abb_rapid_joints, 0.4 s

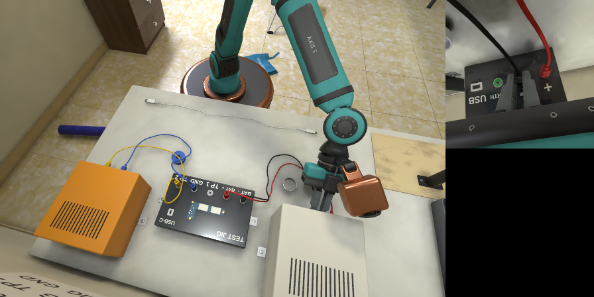R joints -36 17 99 -53 34 73, 819 432 54, 75 0 -66, -1 100 0, 11. Camera 998 235 607, -48 -13 -87, -25 97 -1
MoveAbsJ [-36.1,16.6,98.5,-52.9,33.7,72.9], vmax, fine, tool0;
g_MoveTo 10.9;

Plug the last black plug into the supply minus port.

MoveAbsJ [-36.3,16.3,99.0,-53.9,33.5,73.9], vmax, fine, tool0;
g_MoveTo 25.9;
